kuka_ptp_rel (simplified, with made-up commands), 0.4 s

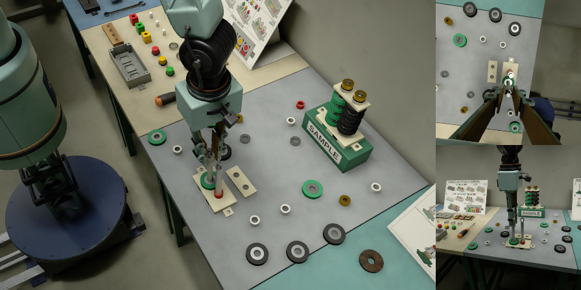R joints 52 40 122 0 18 -141, 425 -502 150, -1 0 -100, -100 0 1, 24. Torso joints 227. Camera 159 -1014 970, 29 52 -81, 87 -49 0

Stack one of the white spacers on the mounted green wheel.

PTP_REL {A1 0.18, A2 5.78, A3 0.36, A4 1.24, A5 -6.62, A6 -1.42}
GRIP(16.3)
